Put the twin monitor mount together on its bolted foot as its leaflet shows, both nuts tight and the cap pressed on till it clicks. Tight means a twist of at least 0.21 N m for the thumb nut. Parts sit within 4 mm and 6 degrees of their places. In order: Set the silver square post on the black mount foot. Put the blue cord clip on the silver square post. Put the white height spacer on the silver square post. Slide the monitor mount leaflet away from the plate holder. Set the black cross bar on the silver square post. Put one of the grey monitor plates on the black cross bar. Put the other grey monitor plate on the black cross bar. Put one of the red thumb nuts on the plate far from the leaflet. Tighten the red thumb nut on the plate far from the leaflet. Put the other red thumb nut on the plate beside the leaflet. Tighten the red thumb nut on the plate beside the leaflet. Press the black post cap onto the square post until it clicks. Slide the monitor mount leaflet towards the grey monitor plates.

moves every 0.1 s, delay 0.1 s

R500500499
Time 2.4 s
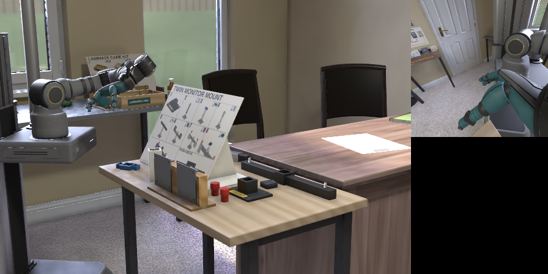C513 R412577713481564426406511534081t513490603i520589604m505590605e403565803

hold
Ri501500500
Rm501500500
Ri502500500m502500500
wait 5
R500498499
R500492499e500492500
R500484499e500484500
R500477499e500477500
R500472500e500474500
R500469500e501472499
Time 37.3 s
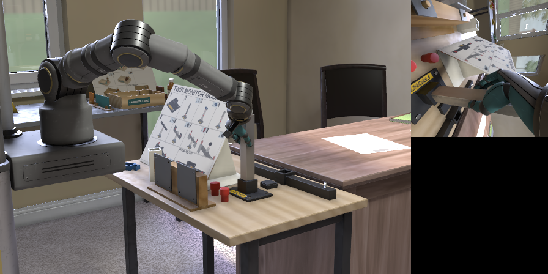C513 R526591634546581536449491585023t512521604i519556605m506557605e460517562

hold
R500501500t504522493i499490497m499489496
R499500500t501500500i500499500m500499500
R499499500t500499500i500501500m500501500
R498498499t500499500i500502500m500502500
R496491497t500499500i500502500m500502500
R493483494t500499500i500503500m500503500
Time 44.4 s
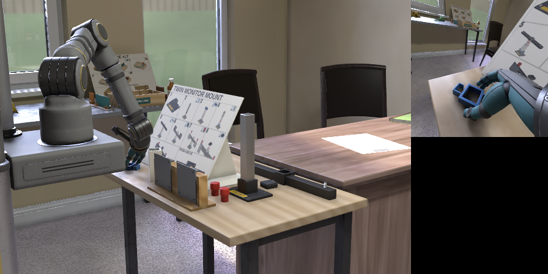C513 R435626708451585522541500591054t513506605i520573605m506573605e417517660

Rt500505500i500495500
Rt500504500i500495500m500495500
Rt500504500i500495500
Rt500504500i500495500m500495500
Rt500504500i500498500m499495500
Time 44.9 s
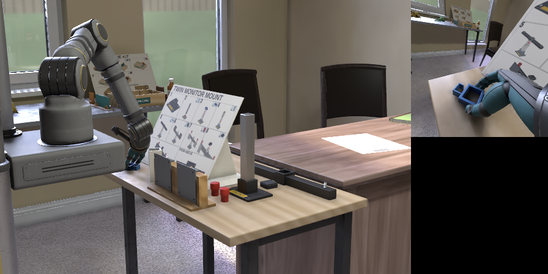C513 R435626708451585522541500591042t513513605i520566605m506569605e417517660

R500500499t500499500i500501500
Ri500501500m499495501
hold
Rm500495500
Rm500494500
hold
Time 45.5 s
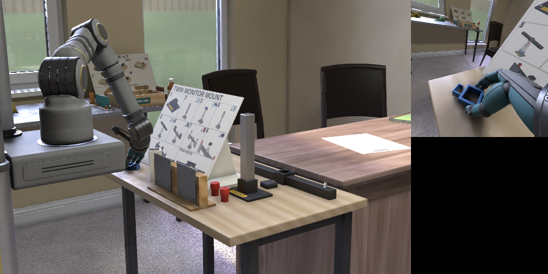C513 R435626708451585522541500591041t513512605i520566606m506565606e417517660

Rt500509499i500496499m499497499
Rt502525495i499488498m499490497
Rt504538487i498481496m499483494
Rt504539484i498480495m499480492
R501499498t504540484i498478495m499478492
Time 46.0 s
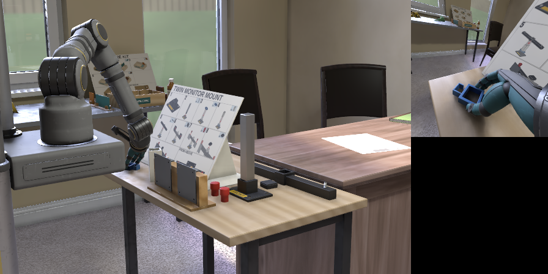C513 R434626708451585522541500591036t513515604i519564605m506564605e417517660

R500488499t504539484i498478494
R502476498t503536486i499480495m498479493
R511464493501503498500t502530490i499484496m498483494
R523459486502505497500t502529491i499485497m499484495
R533457478503506497500t502531489i499484496m500483494
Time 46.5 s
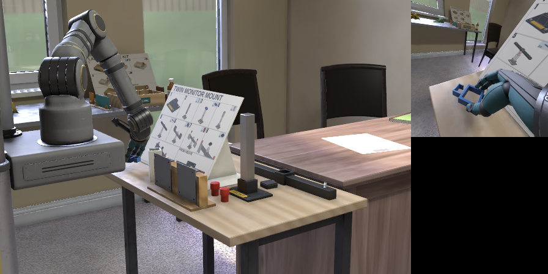C513 R437617706453585523543499590036t513515605i520563605m505563605e416511658

R539458474503506497500t503535487i498482495m499481493e507470479
R541460471502506498500t504539484i498480494m499479492e509473478
R541460469502505499500t505540483i498480494e511475477
R542461468502505499500
R542461467502505499500
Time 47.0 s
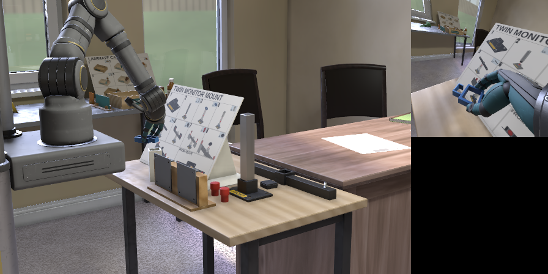C513 R454598694459586531551493586035t512515604i520563605m506563605e419497648

R541462467502504499500
R541462466502504500500
R541463465502504500500
R541464465502504500500e509488480
R541465464502505500500t504537485i498481495m498480493e510492484
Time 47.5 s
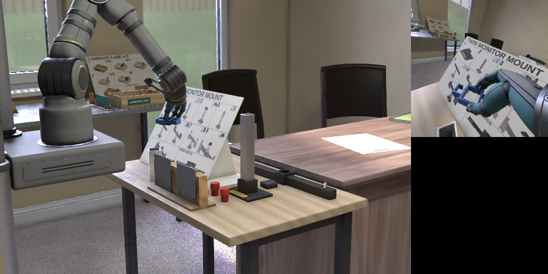C513 R473580679462585537557490582035t512515605i520563605m507563605e425487636

R542467463502505500500t505538485e511495487
R543469462502505500500
R543471461502505501500t504531490i498485497m498484495
R544474461503506501500t503530491i498486497
R545476460503506501500
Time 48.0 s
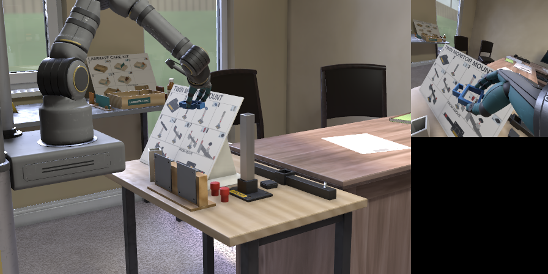C513 R493565662465584543564488576036t513515605i520563605m506563605e431485629

R547481459503506501500e529513497
R547484459503507501500e533517497
R548491459503508502500t503532489i499484496e537520494
R548496459504509502500e539522490
R546504462504510503500t503535487i499482495m500482493
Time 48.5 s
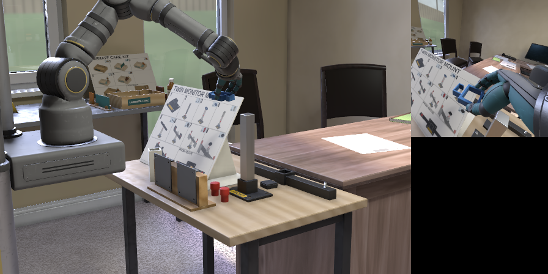C513 R515558643468581550572486568036t513515604i520563605m505563605e445491627

R540511467504511503500t503539485i498480495m500480493
R529516476504512503500t504540483i498479494m500479492
R519517485504511503500
R509512493503508502500
Rt503534488i499483496m498482494
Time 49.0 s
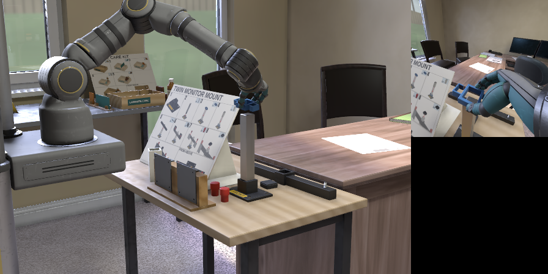C513 R530563631473575560583486555035t513515604i520563605m507563605e459500621

Rt502529491i499486497m498485495
hold
Rt502530491
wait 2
R500501500501500500500
R499503501
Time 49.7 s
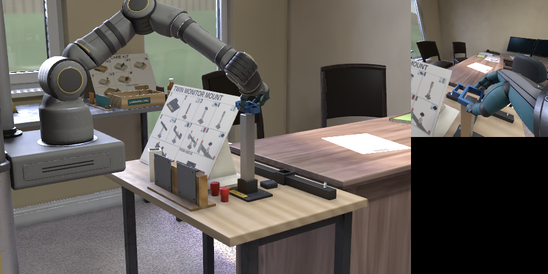C513 R530564631474575561584486553036t512514605i520563605m505563605e459501621

R499505501
R500506500501501499500
R500506500
R500506500500500500500
R500504502
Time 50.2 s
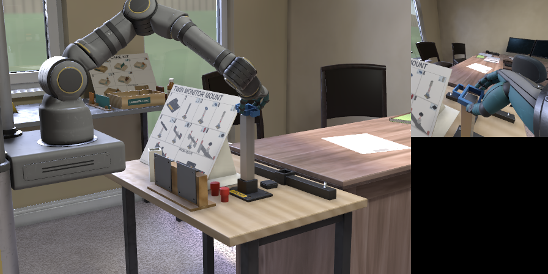C513 R530566631475574562584484552036t512514605i520563605m505563605e460502621

R501502505
R502500506499500500500
R502500507498500500500
R502500506494500501500
R501501505490500502500
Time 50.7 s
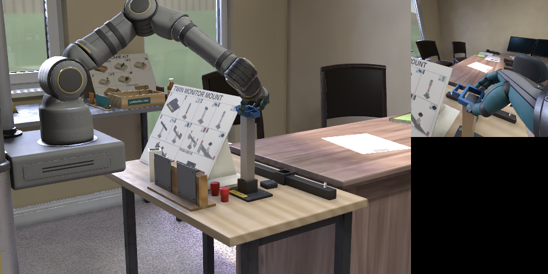C513 R530567634475575561584486553036t512514605i520563605m505563605e460502622

R501502503488500503500e493500512
R500504501488500503500
R500506499490500502500
R500506498494500501500
R500505498
